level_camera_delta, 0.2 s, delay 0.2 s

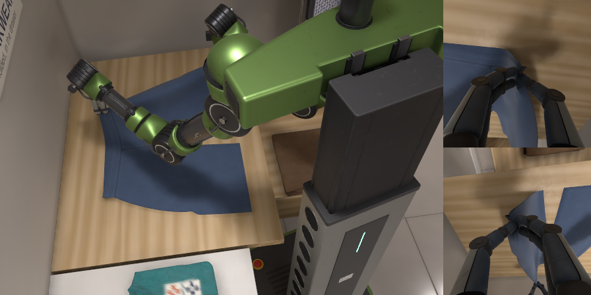R -54 1062 1196, 0 100 1, 12 1 -99, 0, tips 0 -10 146, 12 6 146, -12 8 146. L -468 1150 1080, 0 100 1, -12 -1 99, 0, tips 0 9 145, 12 -7 147, -12 -8 147. Base. Camera 1453, -4 79 61, 100 5 0

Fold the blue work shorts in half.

R508463436502500499500t500525485i500480490m500480490 L504479462502500500500t500474485i500520490m500520490 B500500500
